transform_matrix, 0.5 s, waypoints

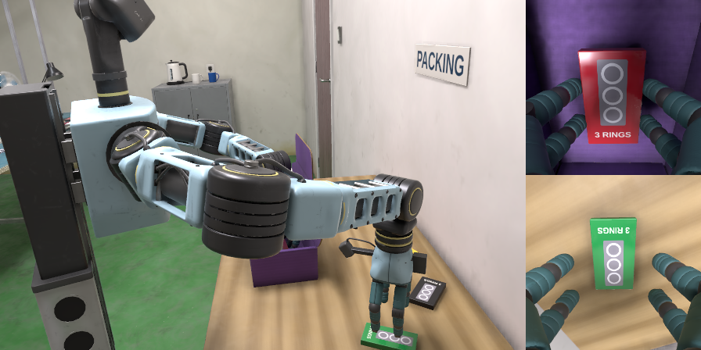R 421 -422 67, 0 0 -100, 75 66 0, 65, tips 19 -41 131, 19 41 131, -19 41 131, -19 -41 131. L 375 -56 30, 0 0 -100, 95 -31 0, 48, tips 19 31 131, 19 -33 131, -19 -32 131, -19 32 131. Base. Camera 0 -898 548, 36 87 -33, 91 -40 -7
right matrix: -0.657 0.754 -0.002 0.421 0.754 0.657 0.000 -0.422 0.001 -0.001 -1.000 0.067; gripper: 0.065; thumb: 0.019 -0.041 0.131; index: 0.019 0.041 0.131; middle: -0.019 0.041 0.131; ring: -0.019 -0.041 0.131
left matrix: 0.306 0.952 0.003 0.375 0.952 -0.306 0.000 -0.056 0.001 0.003 -1.000 0.030; gripper: 0.048; thumb: 0.019 0.031 0.131; index: 0.019 -0.033 0.131; middle: -0.019 -0.032 0.131; ring: -0.019 0.032 0.131
base: 0.000 0.000 0.000

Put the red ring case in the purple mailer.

right matrix: -0.657 0.754 -0.002 0.420 0.754 0.657 0.000 -0.420 0.001 -0.002 -1.000 0.021; gripper: 0.066; middle: -0.019 0.040 0.131; ring: -0.019 -0.041 0.130
left matrix: 0.306 0.952 0.003 0.375 0.952 -0.306 0.000 -0.057 0.001 0.003 -1.000 0.028; gripper: 0.051; thumb: 0.019 0.033 0.131; index: 0.019 -0.035 0.131; middle: -0.019 -0.034 0.131; ring: -0.019 0.034 0.131
